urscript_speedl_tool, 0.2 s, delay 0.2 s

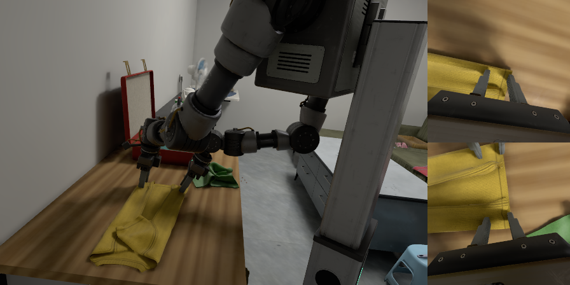R -63 497 968, -44 90 -1, -2 0 100, 38. L -213 498 977, -15 99 1, 6 0 100, 38. Base. Camera 520, 3 31 95, 99 -10 0

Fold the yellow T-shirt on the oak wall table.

speedl(in_tool([0.000, 0.000, 0.009, 0.00, 0.00, 0.00]), a=5) # right
rq_move(168) # right
speedl(in_tool([-0.002, -0.001, 0.014, 0.00, 0.00, 0.00]), a=5) # left
rq_move(167) # left
set_base([0.000, 0.000, 0.00])
